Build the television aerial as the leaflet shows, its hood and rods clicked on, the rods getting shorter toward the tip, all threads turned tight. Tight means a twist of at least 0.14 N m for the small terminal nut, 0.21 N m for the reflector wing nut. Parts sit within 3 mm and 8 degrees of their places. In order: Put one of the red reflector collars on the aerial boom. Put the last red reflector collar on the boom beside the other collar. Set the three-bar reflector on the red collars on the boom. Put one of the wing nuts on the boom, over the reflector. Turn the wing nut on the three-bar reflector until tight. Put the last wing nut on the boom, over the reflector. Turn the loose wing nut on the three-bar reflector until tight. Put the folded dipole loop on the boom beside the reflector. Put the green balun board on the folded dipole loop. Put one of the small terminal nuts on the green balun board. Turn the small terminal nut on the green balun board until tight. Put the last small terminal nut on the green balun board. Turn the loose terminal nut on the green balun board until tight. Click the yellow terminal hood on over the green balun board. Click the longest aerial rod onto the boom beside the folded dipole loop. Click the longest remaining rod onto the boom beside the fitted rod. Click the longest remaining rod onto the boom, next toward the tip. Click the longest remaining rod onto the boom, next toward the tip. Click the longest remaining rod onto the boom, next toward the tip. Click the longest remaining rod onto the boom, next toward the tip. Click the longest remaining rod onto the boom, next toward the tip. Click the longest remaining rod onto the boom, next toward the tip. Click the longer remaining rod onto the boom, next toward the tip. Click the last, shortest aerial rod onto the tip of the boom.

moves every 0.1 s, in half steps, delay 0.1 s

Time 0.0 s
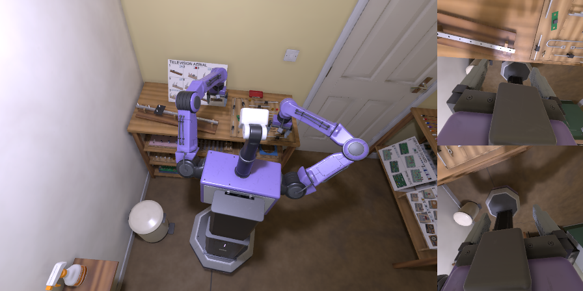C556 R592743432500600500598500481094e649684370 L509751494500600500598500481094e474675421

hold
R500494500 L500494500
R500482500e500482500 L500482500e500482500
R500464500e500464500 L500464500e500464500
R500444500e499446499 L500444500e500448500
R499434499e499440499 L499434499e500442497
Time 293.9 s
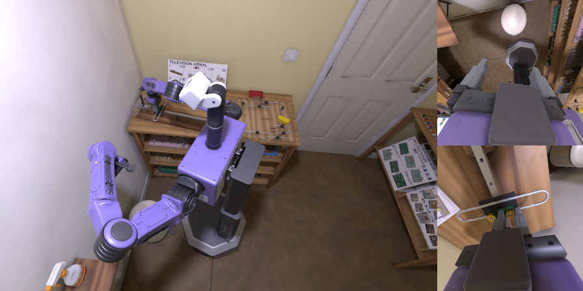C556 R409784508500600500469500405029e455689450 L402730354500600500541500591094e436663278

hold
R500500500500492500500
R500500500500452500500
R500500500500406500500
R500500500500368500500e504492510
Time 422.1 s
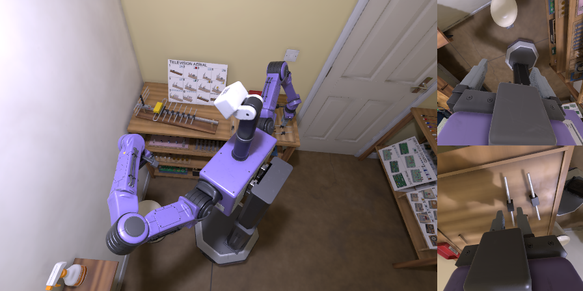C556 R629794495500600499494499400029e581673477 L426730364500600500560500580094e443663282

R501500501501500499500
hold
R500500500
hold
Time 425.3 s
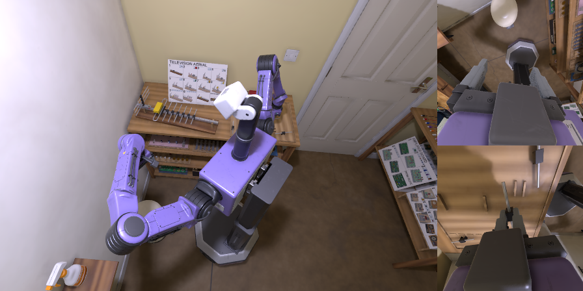C556 R601786496500600500518500402015e563660471 L426730363500600500560500580094e443663282

R319484500499448501500
R319484500499450501500
R318486501499448501500
R318486501499448501500
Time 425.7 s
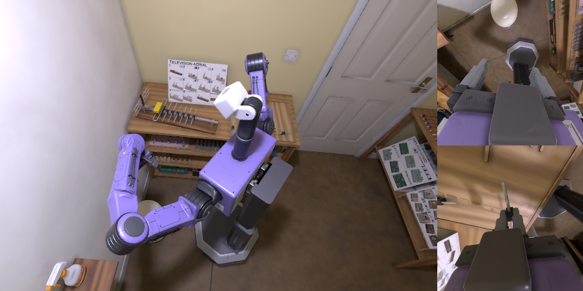C556 R573783496501600500545500411015e547655464 L426730363500600500560500580094e443663282

R319486500499448501500e401500438
R319484500500450503500e403504435
R318484501500450503500e411510436
R318484501500448503500
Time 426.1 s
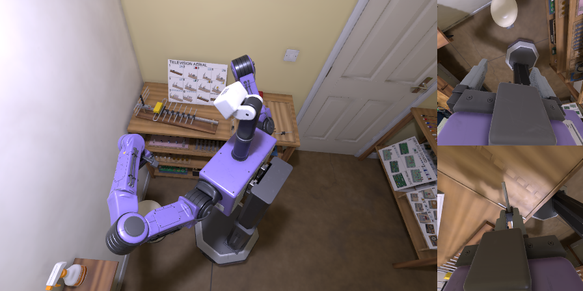C556 R545781496501600500567499426015e531654454 L426730363500600500560500580094e443663282

R318486501499448501500
R318486501499448501500
R316484503499448501500
R318486501500450503500
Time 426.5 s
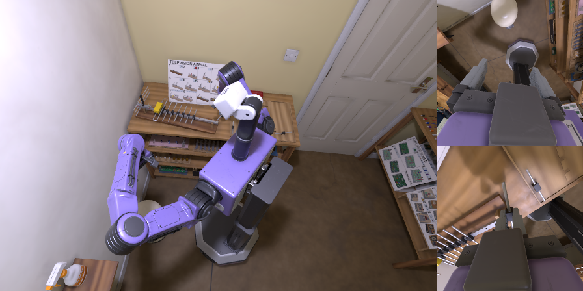C556 R517778497501600500585499447015e519657445 L426730363500600500560500580094e443663282

R330496500501454501500
R350510500501460501500
R392528501501472501500
R432540502500484503500
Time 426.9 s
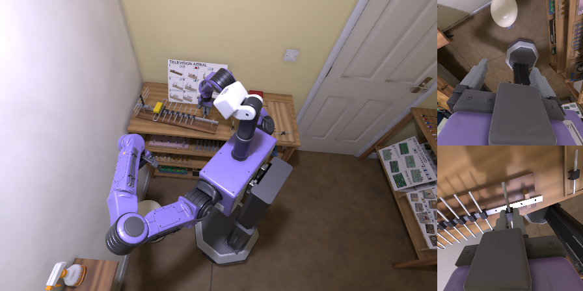C556 R490777497501600500596499471015e510663441 L426730363500600500560500580094e443663282

R467538501
R486528503
hold
R497506500500500500500
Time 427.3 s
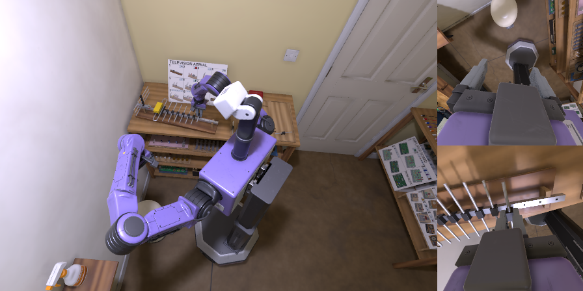C556 R482783497500600500597500478015e507669443 L426730364500600500560500580094e443663282

hold
hold
hold
hold
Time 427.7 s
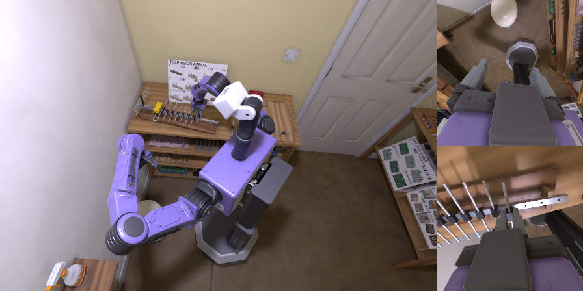C556 R481783497500600500597500478015e507669443 L426730363500600500560500580094e443663282

R501504501e494506497
R501510501
R500514500
R500514500
R500514500
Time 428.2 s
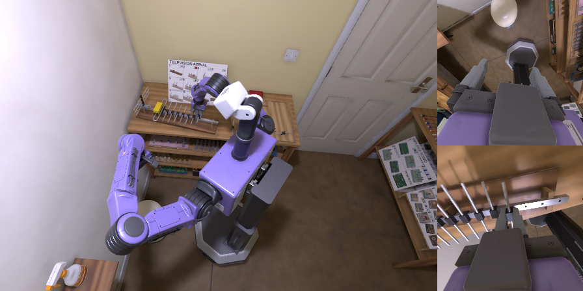C556 R481785497500600500597500478015e506670443 L426730363500600500560500580094e443663282

R500516500
R500518500
R500520500
R500518500
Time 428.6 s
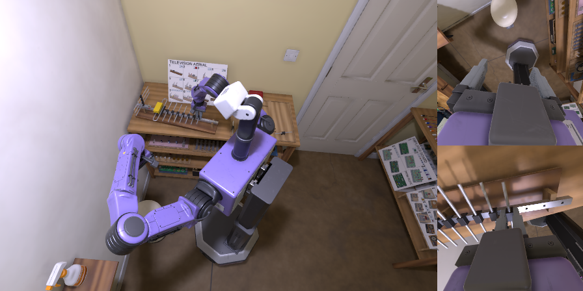C556 R481788497500600500597500478015e505672444 L426730363500600500560500580094e443663282

R500516500
hold
R500506500
hold
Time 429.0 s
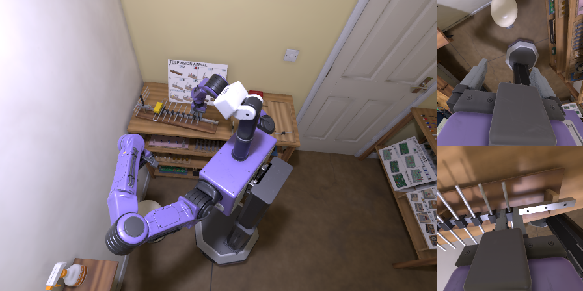C556 R481789497500600500597500478015e505673445 L426730363500600500560500580094e443663282

hold
R500512500
R500518500
R500522500
R500524500
R500524500
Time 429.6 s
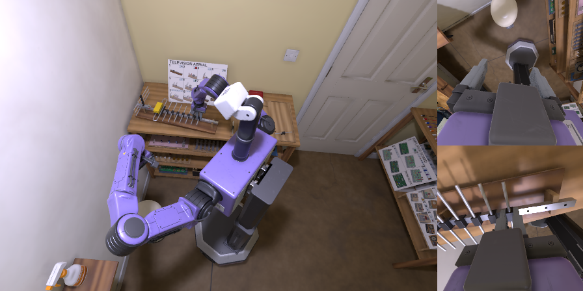C556 R481790497500600500597500478015e505673445 L426730363500600500560500580094e443663282

R500522500
R500516500
R500508500
R500502500
